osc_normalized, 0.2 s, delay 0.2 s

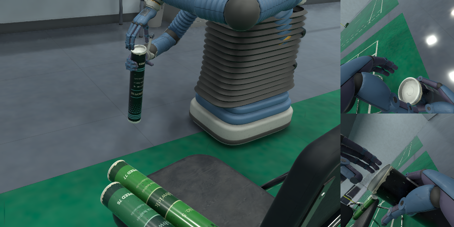R 687 -7 501, 17 98 7, 98 -17 -4, 57, tips 9 9 146, 22 83 141, 7 77 141, -9 81 137. L 694 -33 595, -3 -9 -100, -94 -33 6, 103, tips 15 3 145, 23 -115 141, 6 -115 142, -11 -115 137. Camera 1385 1251 1080, -49 -71 -50, -84 53 7

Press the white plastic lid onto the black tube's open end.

[0.000, 0.000, 0.000, 0.000, 0.000, 0.000, 0.27, 0.000, 0.000, 0.000, 0.000, 0.000, 0.000, 0.000, 0.000, 0.000, 0.000, 0.000, 0.000, 0.000, 0.000, 0.000, 0.000, 0.000, 0.000, -0.70, -0.003, -0.014, 0.004, 0.000, 0.025, 0.006, 0.000, -0.049, 0.000, 0.000, 0.051, 0.007]
